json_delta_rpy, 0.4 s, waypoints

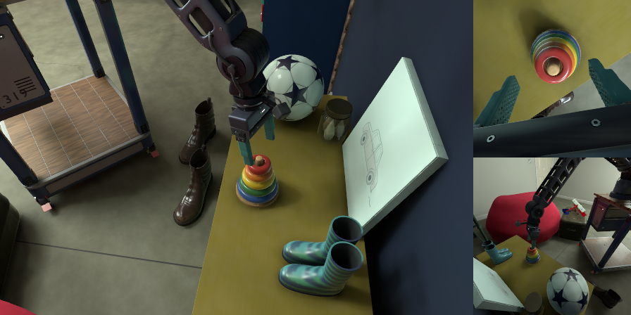R 1011 302 646, 20 7 -98, 34 -94 0, 84. Camera 1389 -37 1187, -53 39 -75, 59 80 -1

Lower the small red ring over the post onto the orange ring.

{"arm": {"position": {"x": -35.4, "y": -15.1, "z": 67.5}, "rotation": {"roll": 0.0, "pitch": 0.1, "yaw": 0.0}}}
